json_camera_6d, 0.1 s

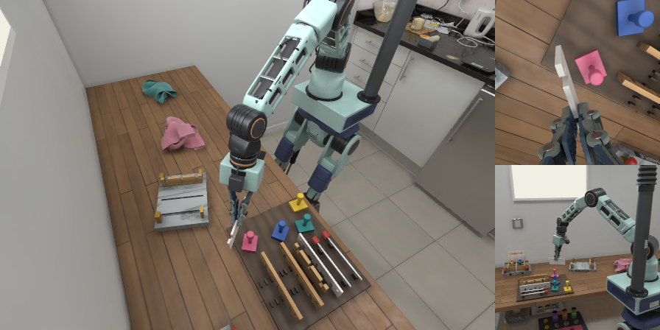R -27 143 710, -9 84 54, 95 23 -21, 5. Camera 765, 2 -69 -72
{"arm": {"position": [-0.027, 0.143, 0.710], "rotation": [0.299, -0.497, 0.814, 0.950, 0.234, -0.205], "gripper": 0.005}}

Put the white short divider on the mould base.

{"arm": {"position": [-0.063, 0.121, 0.731], "rotation": [0.483, -0.435, 0.760, 0.861, 0.393, -0.322], "gripper": 0.000}}
